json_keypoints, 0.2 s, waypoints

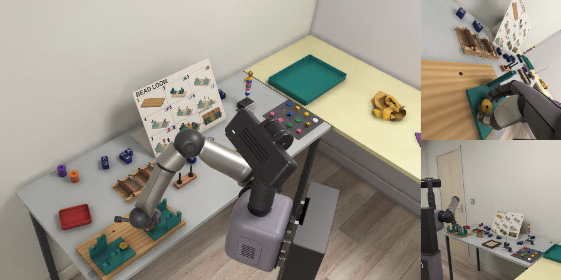R 419 -42 839, 0 0 -100, 2 -100 0, 23, tips 14 21 105, 19 57 106, 5 56 105, -8 36 47. Base. Camera -48 847 2210, 22 -70 -68, -93 -35 7
{"arm": {"points": [419.9, -42.2, 958.6, 419.0, -20.7, 838.7, 419.7, -63.5, 838.6], "thumb": [13.9, 21.2, 104.7], "index": [19.5, 57.2, 105.7], "middle": [4.8, 55.9, 104.7], "ring": [-8.2, 35.7, 47.2]}, "base": [0.0, 0.0, 0.000]}

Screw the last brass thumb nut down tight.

{"arm": {"points": [419.8, -43.0, 958.0, 408.6, -20.7, 838.1, 431.6, -64.1, 837.9], "thumb": [13.9, 17.2, 104.7], "index": [19.5, 61.2, 105.7], "middle": [4.8, 59.9, 105.7], "ring": [-8.2, 35.8, 47.2]}, "base": [-0.2, 0.0, 0.000]}
